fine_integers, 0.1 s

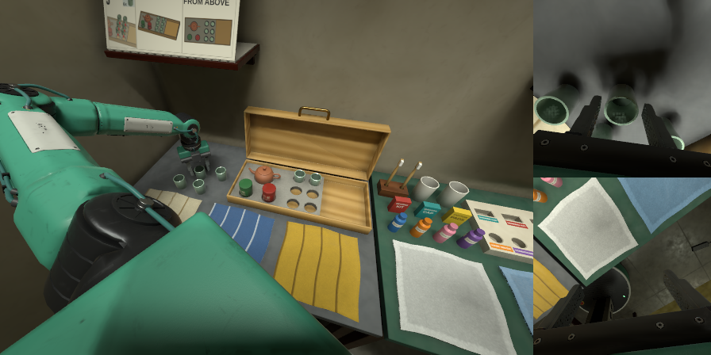R 512 -300 306, 0 0 -100, 0 -100 0, 110. L 370 674 44, -1 0 -100, 93 -36 -1, 56. Base. Head 43 46. Camera 111 56 630, 51 47 -72, 68 -73 0
51244,-30013,30555,31413,-2,-35,11000,36961,67412,4405,-25838,-17800,219,5647,0,0,0,7491,8009

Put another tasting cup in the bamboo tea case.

51229,-30037,30560,31417,-2,-33,11000,36968,67499,4038,-25836,-17792,172,5647,0,1,2,7489,8009
